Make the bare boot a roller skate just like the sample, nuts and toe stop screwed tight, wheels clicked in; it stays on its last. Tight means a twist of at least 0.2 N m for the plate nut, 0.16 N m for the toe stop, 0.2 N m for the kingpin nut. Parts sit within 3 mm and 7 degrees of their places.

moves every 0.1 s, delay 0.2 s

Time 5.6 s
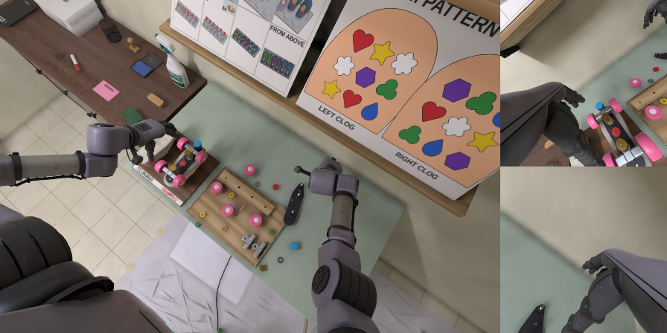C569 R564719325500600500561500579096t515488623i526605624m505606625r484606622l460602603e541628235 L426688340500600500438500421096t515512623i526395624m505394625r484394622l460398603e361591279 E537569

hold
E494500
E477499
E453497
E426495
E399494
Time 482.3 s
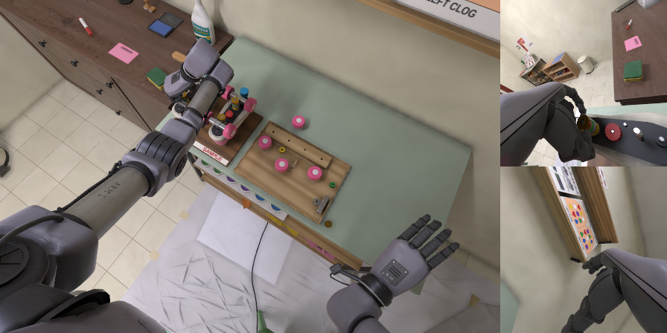C569 R592642261582544537518420557096t515488623i526605624m505606625r484606622l460602603e514646154 L441677384500600500600500500017t515476608i523432610m505456574r489460566l473462560e451623304 E533569

hold
hold
L500501500
hold
hold
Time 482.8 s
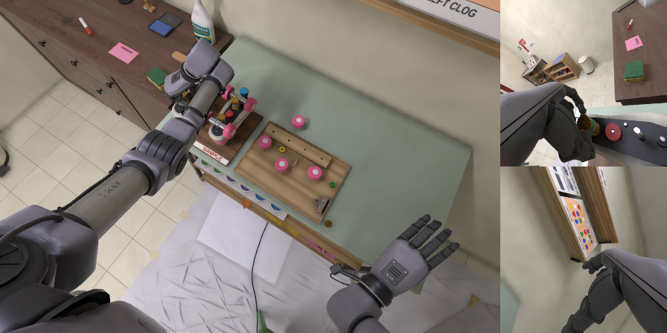C569 R593639263582544536518420557096t515488623i526605624m505606625r484606622l460602603e514643156 L443674386500600499600500500017t515476608i523432610m505456574r489460566l473462560e453620306 E533569

Li500501500
Lt500496500i500505500
hold
Lt500496500i500505500
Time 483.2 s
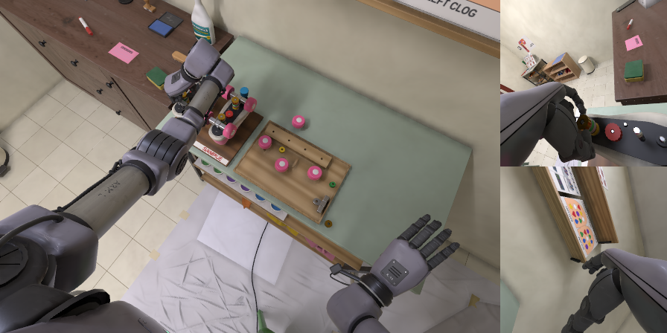C569 R593639262582544536518420557096t515488623i526605624m505606625r484606622l460602603e514643156 L443675386500600499600500500016t515475609i523433610m505456574r489460566l473462560e453620306 E533569

Lt500502500i499505500
Li499505500
Lt500500499i500501499
Lt501496498i500503497m500500498r500500499l500500499
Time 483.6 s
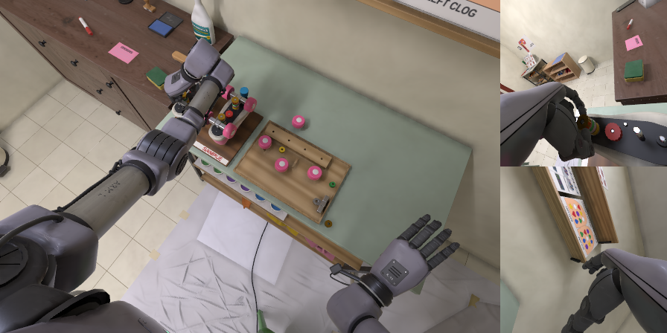C569 R593639262582544536518420557096t515488623i526605624m505606625r484606622l460602603e514643156 L443675386500600499600500500013t515475609i522439610m505456574r489460566l473462560e453620306 E533569

L500500500500502500500t501494498i500503497m500500497r500500497l500500497
L500500500500517499500i500504498m500500497
L499500501501537499500t500495499i499506498m500500497r500500497
L499500500501548500500t500495499m500500497r500500497l500500498
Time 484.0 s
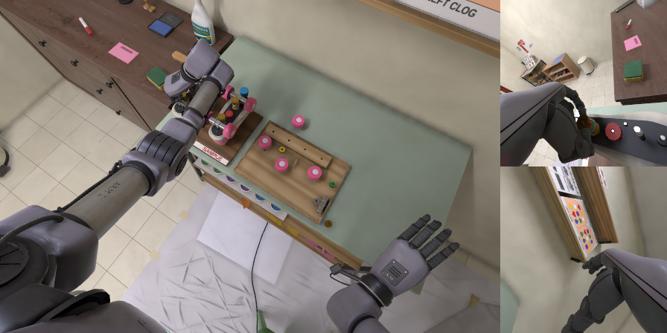C569 R593639263582544536518420557096t515488623i526605624m505606625r484606622l460602603e514643156 L443675387500600499599500489010t516473608i522439609m505456571r489460563l473462557e451623304 E533569

L500500501501551500500t500494498i499507497m500500497l500500498
L500500502501551500500t500493498m500500497r500500497l500500498
L500500501501551499500m500500497r500499497l500500498
L500499501500551499500i499507497m500500497l500499498
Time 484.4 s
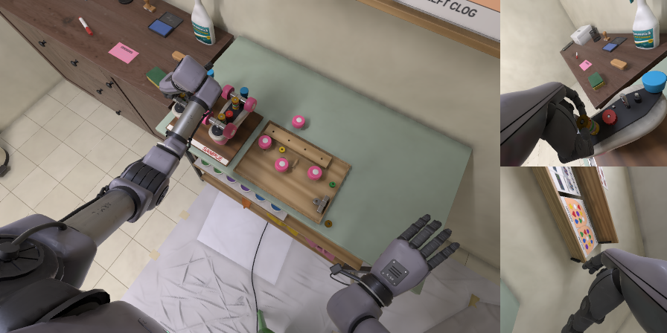C569 R593639263582544536518420557096t515488623i526605624m505606625r484606622l460602603e514643156 L443675387500600500566500425010t515472608i522439609m505456568r489460560l473462555e435635290 E533569

L500499501500551499500m500500497r500499498l500499498
L500499501501551499500
L501500501501551499500m500499498r500499498l500499498
L500500501500548499500
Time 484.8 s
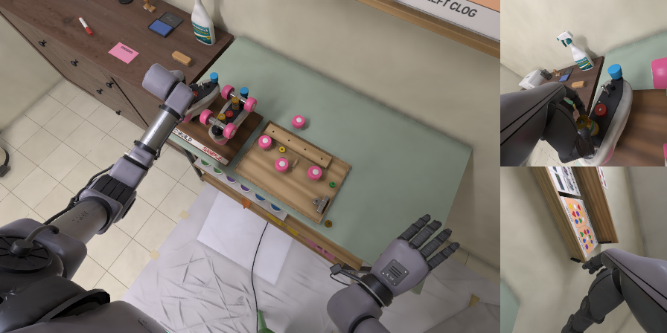C569 R593639262582544536518420557096t515488623i526605624m505606625r484606622l460602603e514643156 L443675388500600500494500400010t517472608i522439610m505456564r488458557l473461553e415634286 E533569

L499499502500546499500
L498499502500546499500r500499500l500499499
L498499503500544499500
L498499504500543499500t497495499i500502499
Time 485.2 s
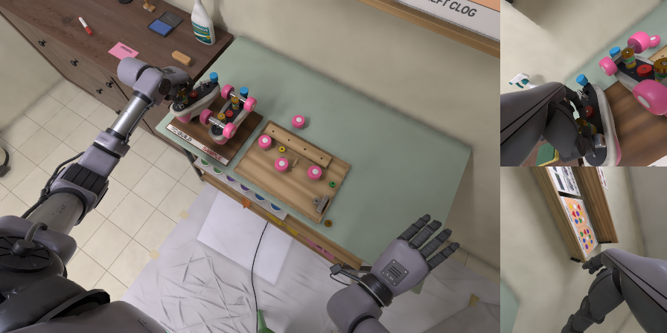C569 R593639262582544536518420557096t515488623i526605624m505606625r484606622l460602603e514643156 L444675387499600500430499429006t518471607i522444608m505455563r488457556l472460551e405626293 E533569

L499499504500543499500t497496499
L501499504500541499500t497494499i500503499
L503499503500536499500t497494499i500504499
L501499501500485500500t496494500
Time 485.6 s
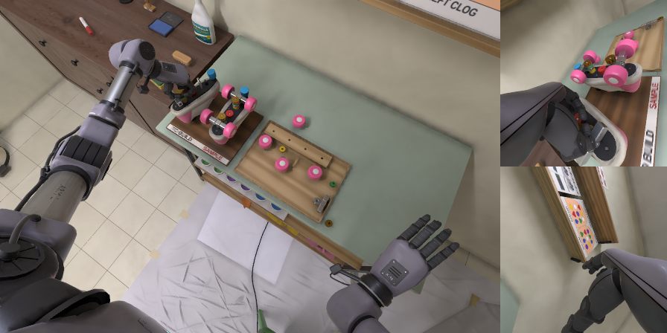C569 R593639262582544536518420557096t515488623i526605624m505606625r484606622l460602603e514643156 L443675387499600501401499484002t521467606i522446606m505455563r488457556l472460550e415617307 E533569

Lt495495500i500503500
Lt496496500
Lt498496500i500503500
Lt499496500i500504500
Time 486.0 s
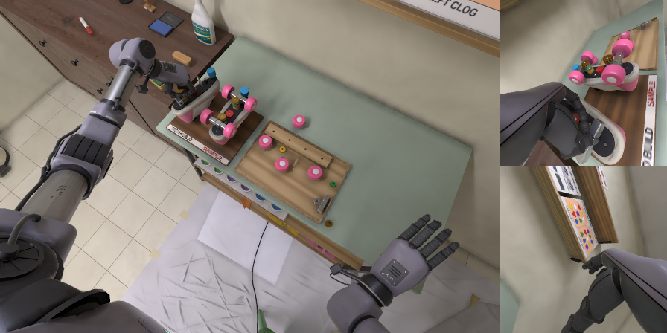C569 R593639262582544536518420557096t515488623i526605624m505606625r484606622l460602603e514643156 L444675387499600501404499471000t518462606i521450606m505455563r488457556l472460550e411619303 E533569

hold
L501500502499503499500t499495499i500504499
L502499504499508499500t499494499i500504498
L502499504499516499500t499494498i500505497
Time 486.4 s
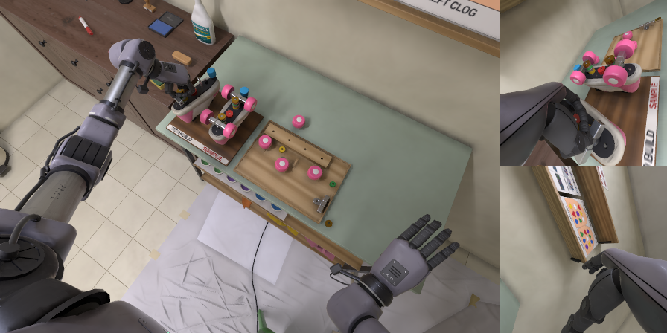C569 R593639262582544536518420557096t515488623i526605624m505606625r484606622l460602603e514643156 L444674387500600500404500473000t518462607i521451608m505455563r488457556l472460550e412619304 E533569

L501500503500524500500t498493498
L502499503500527500500
L503499500500520500500
hold
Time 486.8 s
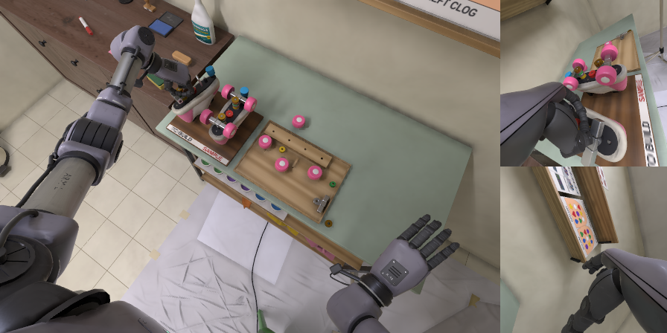C569 R593639262582544536518420557096t515488623i526605624m505606625r484606622l460602603e514643156 L443674388500600500400500504000t519462607i521451608m505455563r488457556l472460550e423610314 E533569

L502501500499502500500
hold
hold
hold
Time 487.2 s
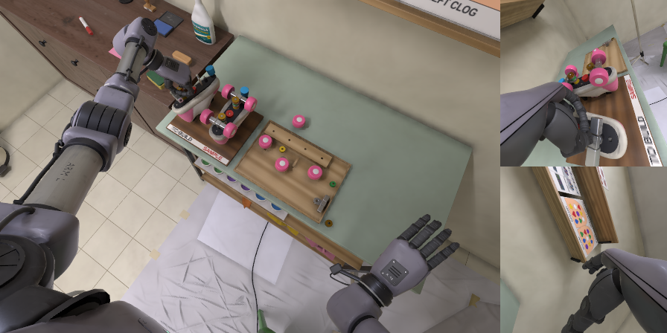C569 R593639262582544536518420557096t515488623i526605624m505606625r484606622l460602603e514643156 L444674388500600500401500511000t519461607i521451608m505455563r488457556l472460550e426607317 E533569

L502498500i500504498
L502494500t497499499i500499499m500500502r500501502l500501502
L501491501t497507501i501488501m500501506r500501505l501503505
L500489501t498514502i502482502m500503509r500503507l500502505
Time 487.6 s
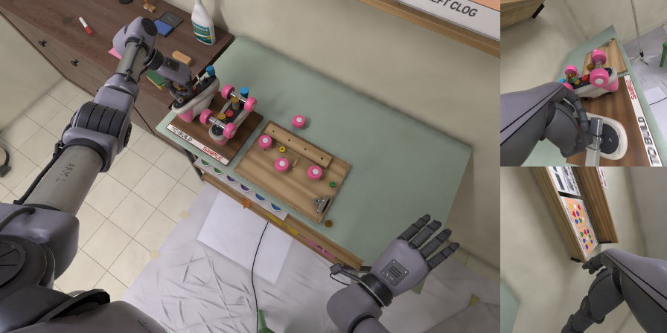C569 R593639262582544536518420557096t515488623i526605624m505606625r484606622l460602603e514643156 L445673388500600500401500511000t518461607i521451608m505455563r488457556l472460551e425608316 E533569

L499489500t498515502i502483502m500501508r500502507l500501505
L499491500499497500500t499513502m500500506r500501505l500500505
L499495501499481500500t499504500i500497500r500500503
L498499502500464500500
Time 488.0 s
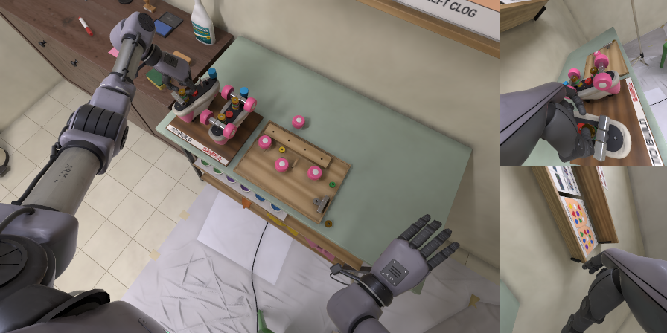C569 R592642261582544537518420557096t515488623i526605624m505606625r484606622l460602603e514646154 L442672386500600500400500509017t515476609i523432610m505457573r489460565l473462557e421612313 E533569

L498501499500457500500t500498499
L499501499500456499500
L500500500500455499500
L500500499500456499500
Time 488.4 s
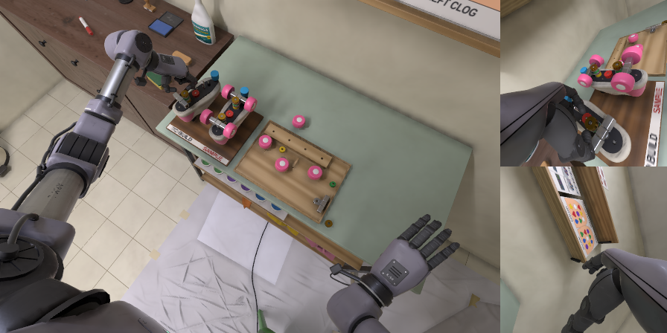C569 R593639263582544536518420557096t515488623i526605624m505606625r484606622l460602603e514643156 L443668389499600499413499451017t515476608i523432610m505457574r489460566l473462560e406620300 E533569

L500501499501454499500
L499501499501453500500
L499501499500451500500
L499500500500450501500
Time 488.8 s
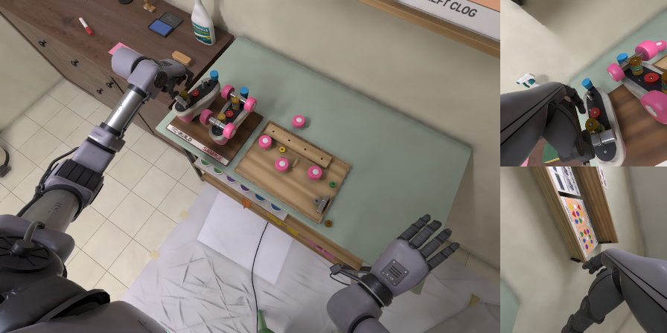C569 R593639262582544536518420557096t515488623i526605624m505606625r484606622l460602603e514643156 L443668388501600499463499407017t515476608i523432610m505457574r489460566l473462560e406628290 E533569

L499500500500449501500
L500501499500450501500
L500501498500449501500
L501500498499450502500
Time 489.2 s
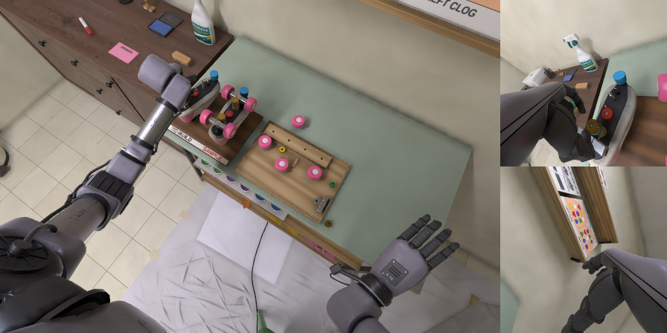C569 R593639262582544536518420557096t515488623i526605624m505606625r484606622l460602603e514643156 L442668388502600500538499407017t515476608i523432610m505457574r489460566l473462560e424635289 E533569

L501500498499449502500
L501500499499450501500
L501500499499449501500
L501499499499453502500
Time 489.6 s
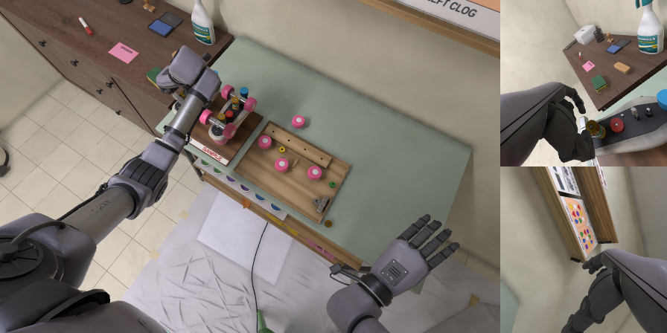C569 R593639262582544536518420557096t515488623i526605624m505606625r484606622l460602603e514643156 L443668387502600500591498459017t515476608i523432610m505457574r489460566l473462560e443629298 E533569

L502499498499471502500
hold
hold
hold
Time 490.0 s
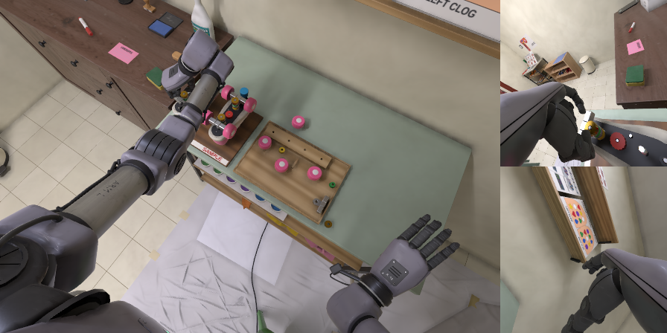C568 R592642261582544537518420557096t515488623i526605624m505606625r484606622l460602603e514646154 L441671385500600500600500504017t515476608i523432610m505457574r489460566l473462560e451622305 E533569

hold
hold
L500502500500503500500
L500504501500506499500
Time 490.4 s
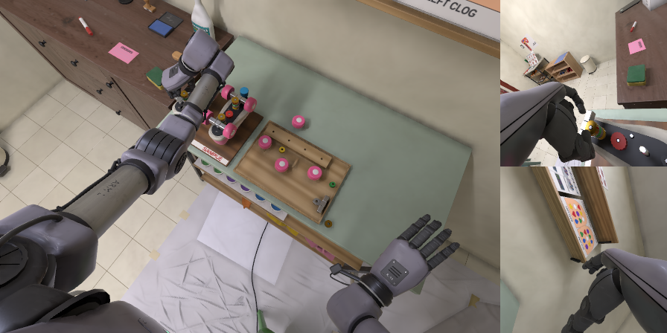C569 R593639262582544536518420557096t515488623i526605624m505606625r484606622l460602603e514643156 L443668387500600500600500503017t515476608i523432610m505457574r489460566l473462560e452619307 E533569

L501506500500508499500
L501507500500509500500
L501508500500506500500
L501508500500503500500
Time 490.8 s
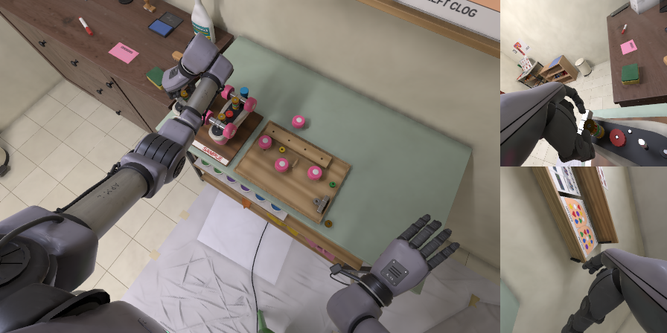C569 R593639262582544536518420557096t515488623i526605624m505606625r484606622l460602603e514643156 L443670387501600500600499491017t515476608i523432610m505457574r489460566l473462560e451622305 E533569

L500507501
L500508500
L500505500
hold
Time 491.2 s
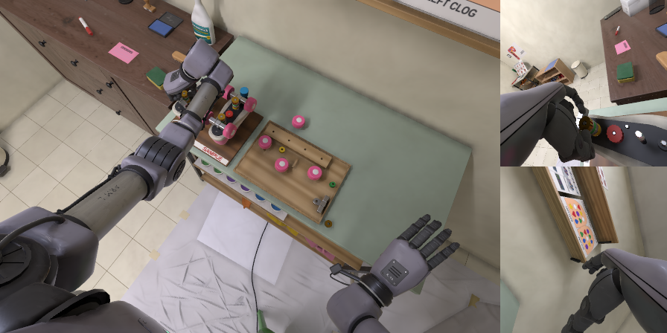C569 R593639262582544536518420557096t515488623i526605624m505606625r484606622l460602603e514643156 L444674387501600500599499489017t515476608i523432610m505457574r489460566l473462560e451623304 E533569

hold
hold
L501500499i500499500 B500501500
L504500497 B500504500
L506500496 B500507500
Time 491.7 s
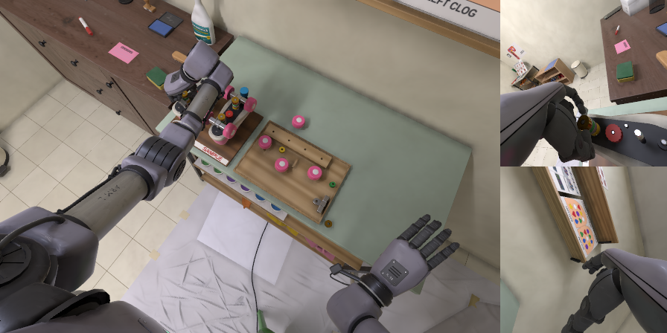C569 R593639263582544536518420557096t515488623i526605624m505606625r484606622l460602603e514643156 L444674387501600500599499489017t515476608i523432609m505457574r489460566l473462560e451623304 E533569

L508500495 B500510500
L509500494 B500511500
L508500495 B500511500
L505501496 B500508500
